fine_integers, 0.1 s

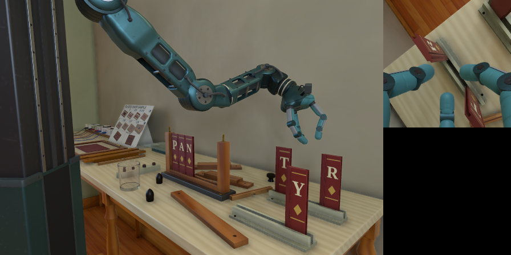R 610 183 230, 21 -36 -91, -89 32 -33, 36, tips 0 -26 153, 22 13 152, -23 13 153. Base. Camera 351 -615 364, -11 99 -13, 99 10 -2
61007,18328,22974,17007,-25257,6552,3586,0,-2645,15279,2236,1291,15238,-2289,1321,15286,0,0,0

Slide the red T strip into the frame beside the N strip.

60992,18339,22966,17022,-25256,6547,3574,0,-2645,15275,2184,1245,15244,-2323,1283,15281,-265,-2,178
